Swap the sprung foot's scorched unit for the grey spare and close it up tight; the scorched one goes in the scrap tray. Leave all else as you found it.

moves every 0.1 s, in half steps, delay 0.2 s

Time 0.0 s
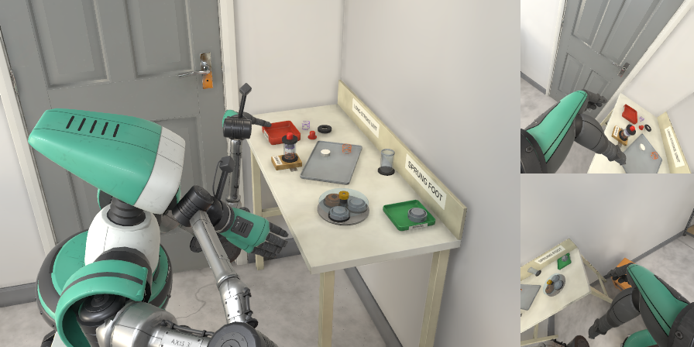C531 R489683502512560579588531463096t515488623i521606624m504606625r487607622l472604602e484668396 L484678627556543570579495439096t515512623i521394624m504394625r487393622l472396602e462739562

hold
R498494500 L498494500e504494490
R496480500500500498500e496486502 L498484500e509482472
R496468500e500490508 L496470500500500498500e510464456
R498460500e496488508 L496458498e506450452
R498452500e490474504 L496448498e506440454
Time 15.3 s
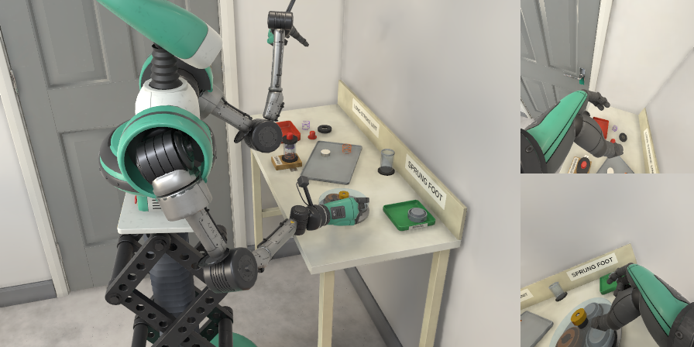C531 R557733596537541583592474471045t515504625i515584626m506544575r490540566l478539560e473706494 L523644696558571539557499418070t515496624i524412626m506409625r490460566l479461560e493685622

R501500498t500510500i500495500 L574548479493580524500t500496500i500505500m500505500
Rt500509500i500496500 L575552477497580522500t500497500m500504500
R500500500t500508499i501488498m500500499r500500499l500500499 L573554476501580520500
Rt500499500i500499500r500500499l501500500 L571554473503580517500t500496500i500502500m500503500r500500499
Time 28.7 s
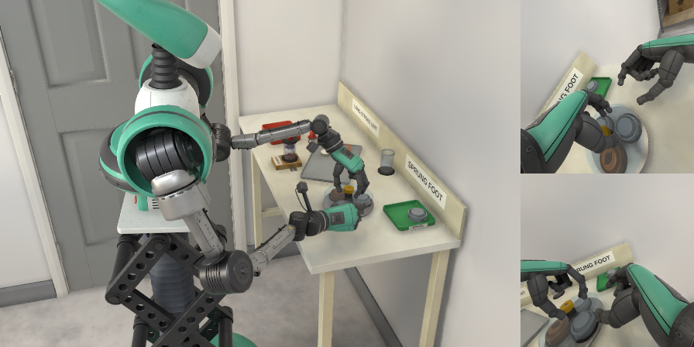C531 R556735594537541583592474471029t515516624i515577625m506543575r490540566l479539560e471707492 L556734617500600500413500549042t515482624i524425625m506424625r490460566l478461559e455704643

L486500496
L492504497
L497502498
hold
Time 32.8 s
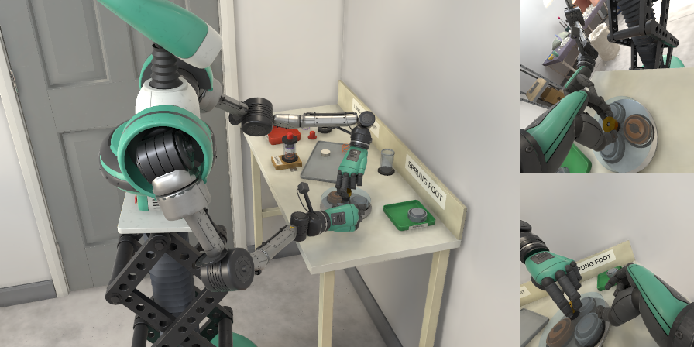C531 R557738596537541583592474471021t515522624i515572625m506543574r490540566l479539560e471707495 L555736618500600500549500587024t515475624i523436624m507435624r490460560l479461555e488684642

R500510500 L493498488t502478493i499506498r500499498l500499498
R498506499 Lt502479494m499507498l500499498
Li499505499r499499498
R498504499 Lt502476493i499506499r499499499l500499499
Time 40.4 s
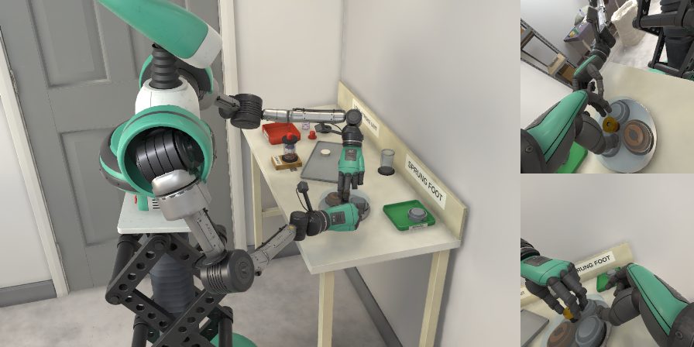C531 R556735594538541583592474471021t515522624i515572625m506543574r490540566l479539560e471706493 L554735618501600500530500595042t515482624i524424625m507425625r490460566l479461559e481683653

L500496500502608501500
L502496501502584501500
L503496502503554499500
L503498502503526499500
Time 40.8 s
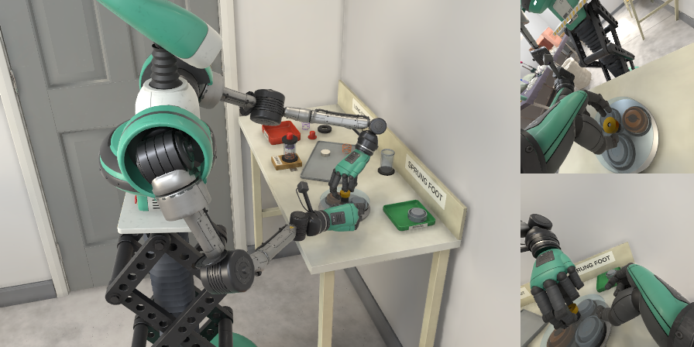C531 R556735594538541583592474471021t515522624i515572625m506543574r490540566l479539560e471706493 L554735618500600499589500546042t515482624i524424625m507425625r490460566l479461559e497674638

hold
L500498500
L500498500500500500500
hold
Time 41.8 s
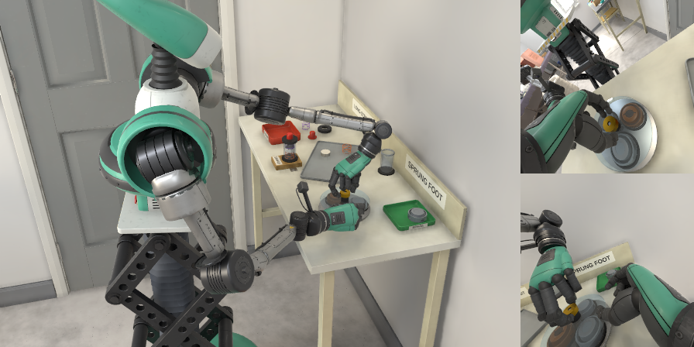C531 R556735594537541583592474471021t515522624i515572625m506543574r490540566l479539560e471706493 L554735618500600500595500531033t515477624i524429625m506428625r490460566l479461559e500671632

L500500500500494500500m500504500
L500498500500472500500t500497500i499500500m500501500
L500500500500446500500t501488498i499504499m500504498r500500498l500500498
L500500500499418502500t502480495i499508498m499507497r500500497
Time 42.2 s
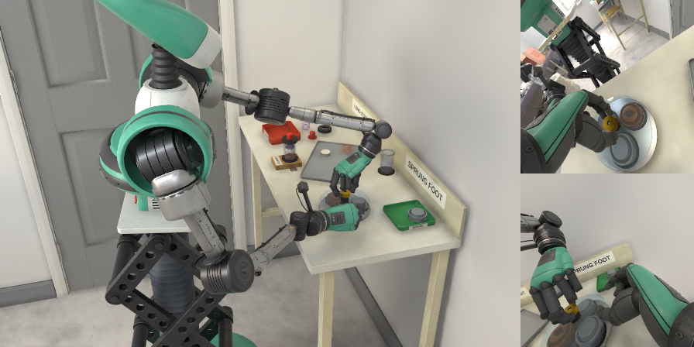C531 R556735594537541583592474471021t515522624i515572625m506543574r490540566l479539560e471706493 L555735618500600500594500535031t515477624i524433625m506432625r490460566l479461559e500671632

L500500500499396502500t502484496i499508498l500500497
L498498499499386502500t502484496i499508498r500500497e420552584
L498498499500382500500t502483495i499509498m500507498r500500497l501499498
L500498500499382502500r500500497l501499498
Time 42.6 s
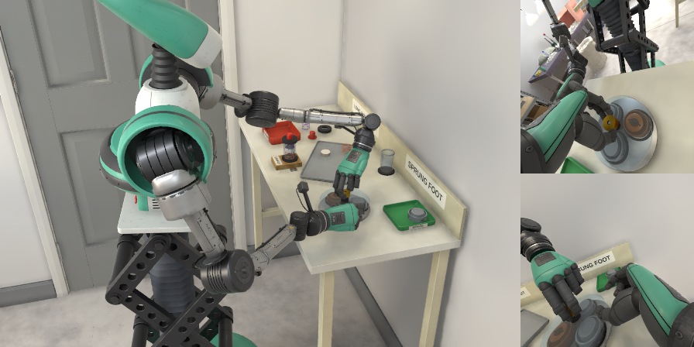C531 R556735594537541583592474471021t515522624i515572625m506543574r490540566l479539560e471706493 L555735618500600500556500583025t515473624i524433625m506433624r490460563l479460557e493677642

L500498500499382502500t502481494i498511497m500509497r500500497l501499498
L502498501499384502500m500509497r500500497l500500498
L502498501500384500500
L502498501500386500500i499512497r500499498l500500498
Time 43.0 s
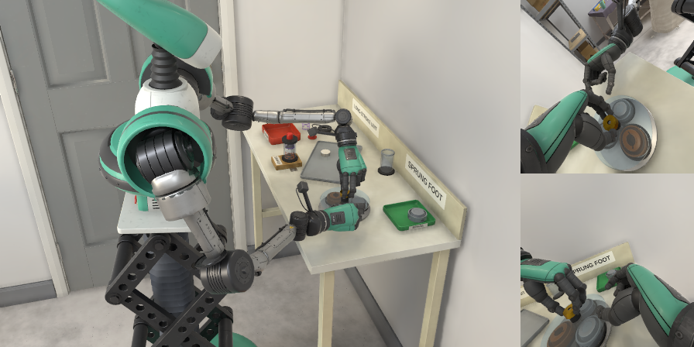C531 R556735594537541583592474471021t515522624i515572625m506543574r490540566l479539560e471706492 L554735618500600501477499597025t515472624i524433625m506433624r490460560l479459554e474686657

L502498501500388500500
L503500499500386500500e456534483
L503500499500384500500r499499499l500499499
L502502501502382501500
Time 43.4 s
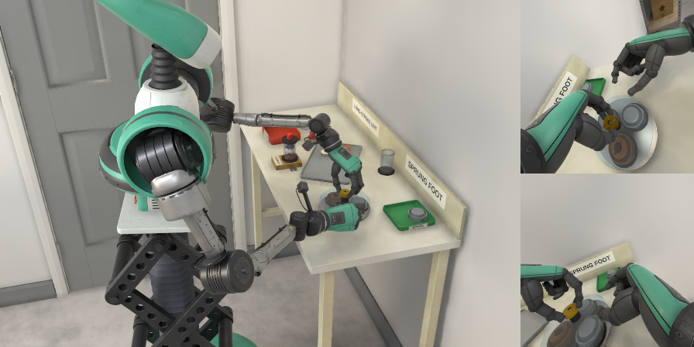C531 R556735594537541583592474471021t515522624i515572625m506543574r490540566l479539560e471706492 L554735618499600500414499551025t515472624i524433625m507433624r491459558l479459552e458690663

L502502501502382501500
L502502501503382502500t502480494i498510497m499507498r500499499
L502502501502382504500
L502502501502382504500
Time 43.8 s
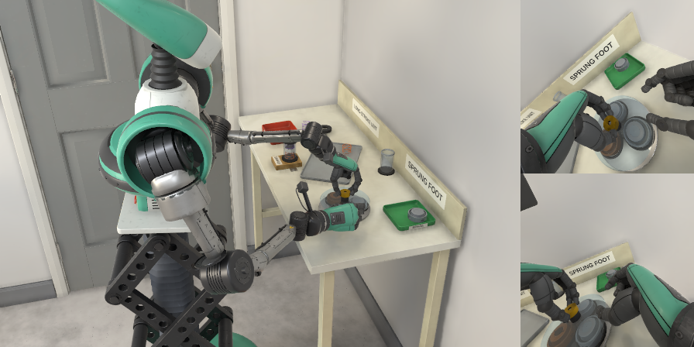C531 R556735594537541583592474471021t515522624i515572625m506543574r490540566l479539560e471706493 L554735618501600499404501471025t515474624i524434625m507434624r490459557l478459552e454701651

L501504503502382504500
L501502503502382504500e573490400
L499502502502386504500
L500502500502408504500e559474407
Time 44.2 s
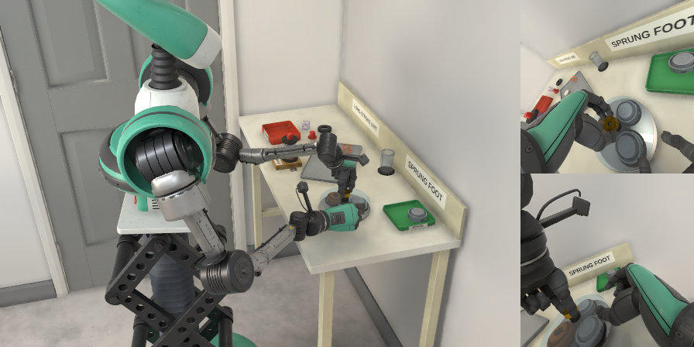C531 R556735594538541583592474471021t515522624i515572625m506543574r490540566l479539560e471706493 L554735618501600499457500410025t515474624i524435625m506435624r490458556l478458551e464706629

L499502497502436504500e537478407
L498502496501466503500
L498504496501486503500
hold
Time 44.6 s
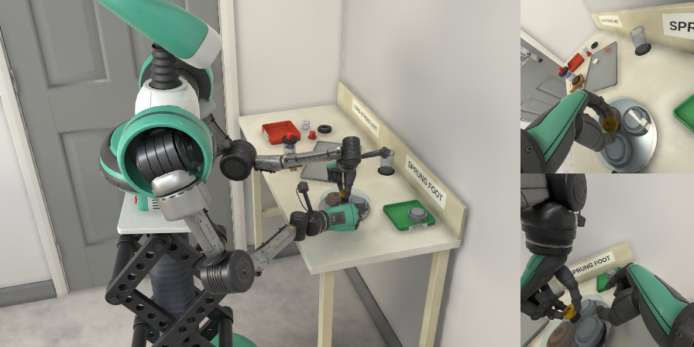C531 R556735594537541583592474471021t515522624i515572625m506543574r490540566l479539560e471706493 L555734618502600500514500401025t514474624i524435625m506435624r490458556l478458551e474702611

hold
Lt503482495i499507498m500505498r500499499
L499502497499504502500t501493499i499503500m500502500r500499500
Lt500501500i500499500m500499500r500501500
L499502497499508502500t500501500i500499500m500499500r500501500
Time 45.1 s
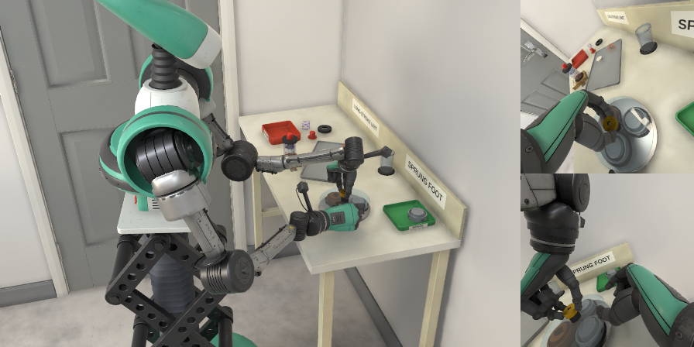C531 R556735594537541583592474471021t515522624i515572625m506543574r490540566l479539560e471706493 L555735618501600501518500402025t514474624i524435625m506434624r490457556l478458551e476701608

L499502497499526502500t500502500i500498500m500498500e486510532
L497500498499552502500t500502500i500498500m500498500e472518561
L497498501499582502500t500505500i500495500m500494500r500500501l500500501
L497498501498606499500t500505500i500494500m500493500r500501502l500501501
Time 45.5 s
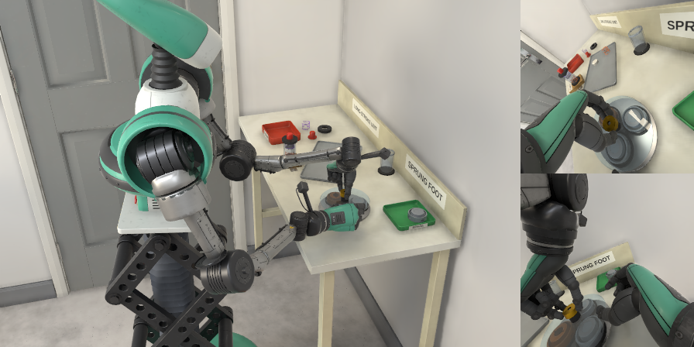C531 R556735594537541583592474471021t515522624i515572625m506543574r490540566l479539560e471706493 L555735618501600500505500400029t514476624i524432625m506432625r490458556l478458551e474702611

L499498502498616499500t501504500i500494500r500501506l500502505e429516600
L500498500498618499500r500501505l500501503
L502498501498616499500
L502498501497616498500r500500502l500500502e455474604
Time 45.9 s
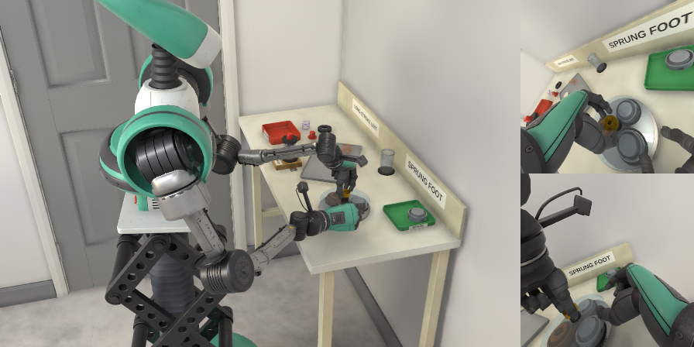C531 R556735594537541583592474471021t515522624i515572625m506543574r490540566l479539560e471706493 L554735618500600500436500423041t514481624i524426625m506426625r490459560l478460554e463707628

L502498501497616498500r500500502
L500496500497618498500
L502496501497616498500r500500502l501500502
L503494502497616498500r500500502
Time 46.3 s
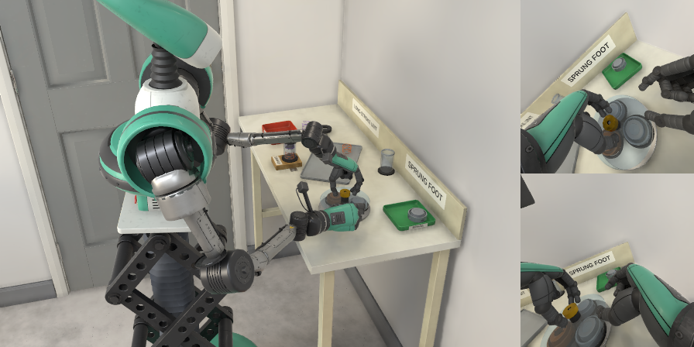C531 R556735594537541583592474471021t515522624i515572625m506543574r490540566l479539560e471706493 L554735617499600501400499495042t515482624i524425625m506425625r490460563l478460557e454702649

L503496502497616498500r500500502
L503494502497616498500l500500501
L503496502497616498500
L503496499497616498500l500501501
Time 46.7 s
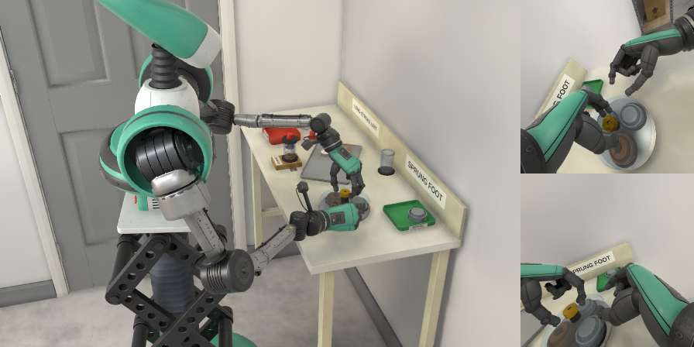C531 R556735594537541583592474471021t515522624i515572625m506543574r490540566l479539560e471706493 L554735617499600502429498571042t515482624i524425625m506425625r490460565l479460558e458691662

L502496497496618499500
L501496496497618501500
L499496497500618500500
L498498499501618498500
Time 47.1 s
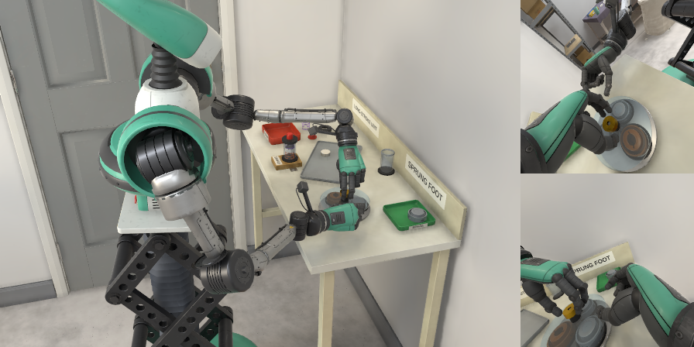C531 R556735594538541583592474471021t515522624i515572625m506543574r490540566l479539560e471706493 L554735618500600500505500600042t515482624i524425625m506425625r490460566l479461559e474686657

L498498499500618500500
L500496500500614500500
L503494499502590501500
L504496501503562499500
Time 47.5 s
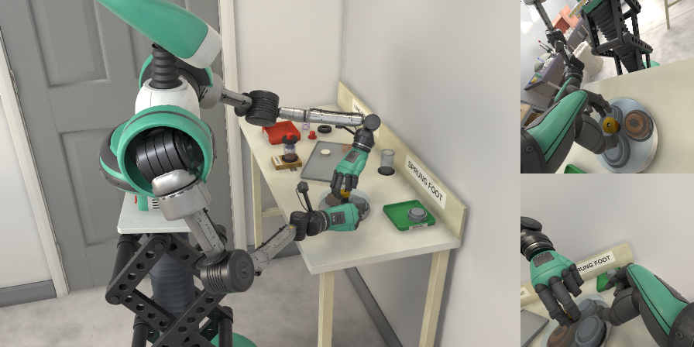C531 R556735594538541583592474471021t515522624i515572625m506543574r490540566l479539560e471706493 L554735618501600499577500564042t515482624i524425625m506425625r490460566l479461560e493677643

L502498501503532499500
L501498503
hold
hold
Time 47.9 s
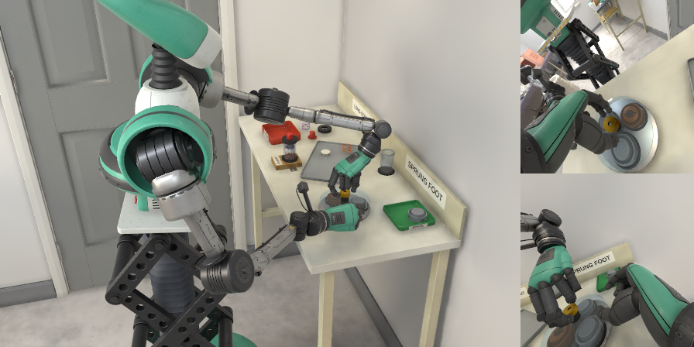C531 R556735594537541583592474471021t515522624i515572625m506543574r490540566l479539560e471706493 L554735618500600500595500531042t515482624i524425625m506425625r490460566l479461560e500671633

Lt500498500i500502500m501502500
L500500500500498500500t500492500i500508500m501504500
L502502501t500496500i500504500
L501502503500498500500t500496500i500504500m500504500
L502500501500498500500t500497500i500504500m500504500
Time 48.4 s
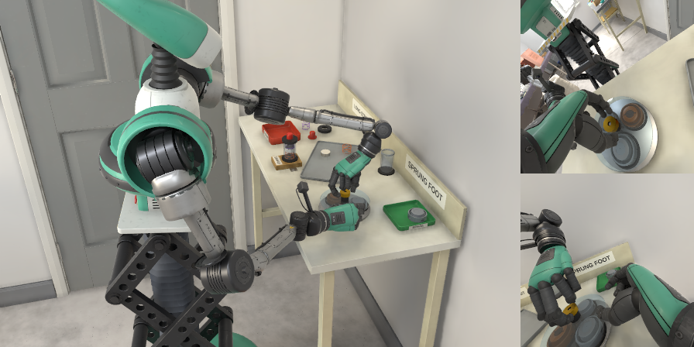C531 R556735594537541583592474471021t515522624i515572625m506543574r490540566l479539560e471706493 L554735618500600500595500531032t515477624i524430625m507428625r490460566l479461560e500671633

L502500501500494500500m500504500
L500500500500474500500t500497500m500504500
L499500502500448500500i499501500m500501500
L499500502499416502500t501490497i499505498m499505498r500500498l500499498
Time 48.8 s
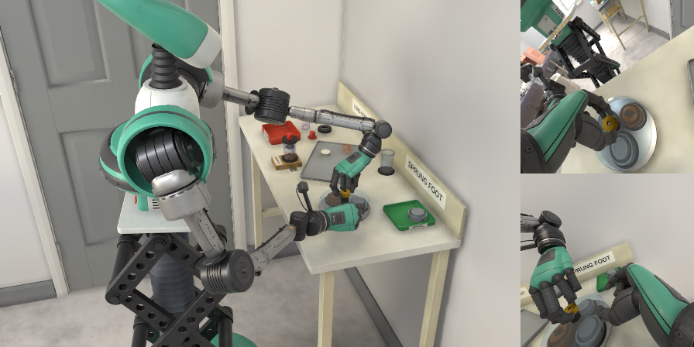C531 R556735594537541583592474471021t515522624i515572625m506543574r490540566l479539560e471706493 L555735618500600500594500535028t515475624i524433625m507431625r490460566l479461560e500670632

L500498500499394502500t502482495i499508498m499508497r500500497l501500497
L498498499499384502500t502481494i499509497m499509496l501499497e420552584
L498496499500384500500t502481495i498510498m500510497r500500497l501499497
L500496500500384500500i498511497m500510497r500500497
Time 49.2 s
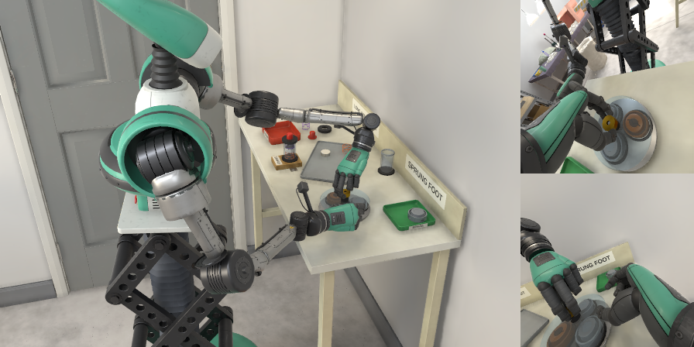C531 R556735594537541583592474471021t515522624i515572625m506543574r490540566l479539560e471706493 L554735618500600500556500583025t515472624i524434625m506432625r490460564l479461557e493677643

L502496501499382502500l500500498
L502498501499382502500r500500497l500500498
L502498501500382500500
L503498502500384500500t501484495i498510497m500509497r500499497l500499498
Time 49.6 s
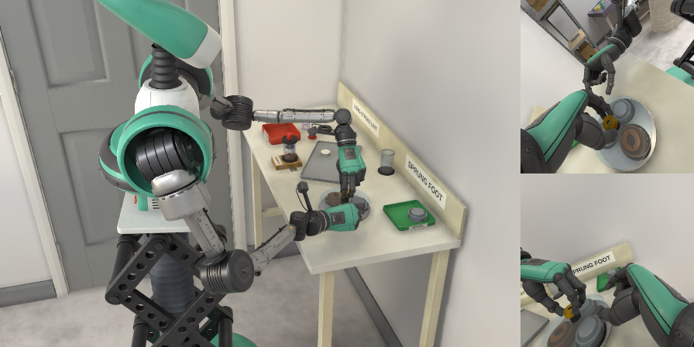C531 R556735594537541583592474471021t515522624i515572625m506543574r490540566l479539560e471706493 L554735618499600501477499597024t515472624i524434625m506432625r491460561l479460555e473686657

L503498502500384500500t501486496i498509498m500508497l500499498e438524507
L503500502500384500500t500487496
L502500501502382501500r499499498
L503502502502382501500t499487496i499508498m499507498l500499499
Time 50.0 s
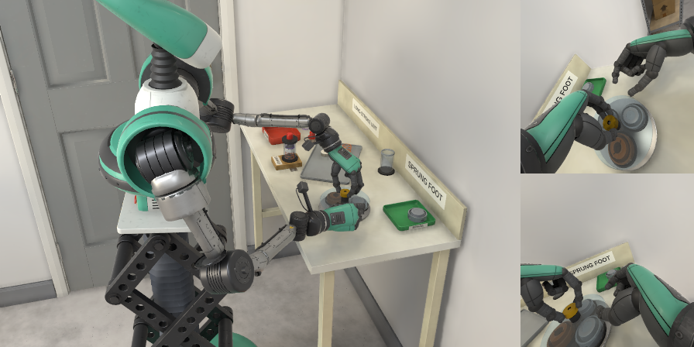C531 R556735594537541583592474471021t515522624i515572625m506543574r490540566l479539560e471706493 L554735618500600500413500549024t516472624i524433625m507433625r491459558l479459552e458691663

L502502504502382501500r499499499
L502502504503382502500
L501502503503382502500t499483495r500499499
L499502504503382502500
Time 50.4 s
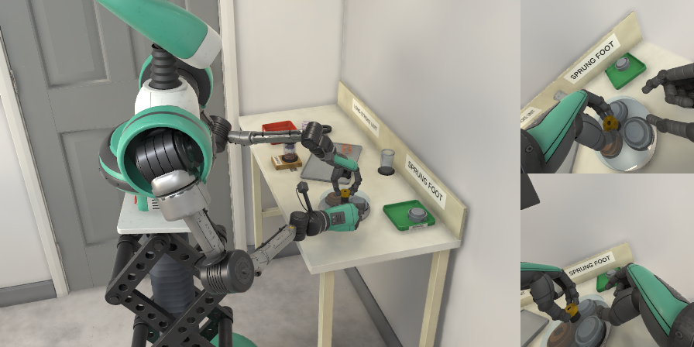C531 R556735594537541583592474471021t515522624i515572625m506543574r490540566l479539560e471706493 L554735618500600499405500469024t516473624i524435625m506434625r490458556l478458551e455701651

L499502504503384502500
L499502504503384502500
L499502504503388502500
L499502502502410504500e554476411
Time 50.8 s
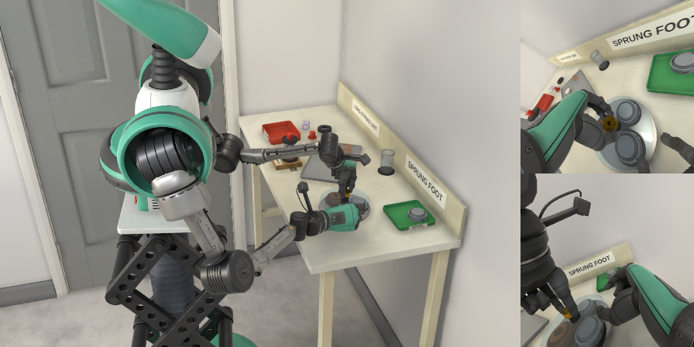C531 R556735594538541583592474471021t515522624i515572625m506543574r490540566l479539560e471706493 L555734618501600499459499409024t515474624i524435625m506434625r490457556l478458551e464706629

L498502499501440503500e532480416
L497502498502470501500t501482495i498507498
L496502499502490501500
hold
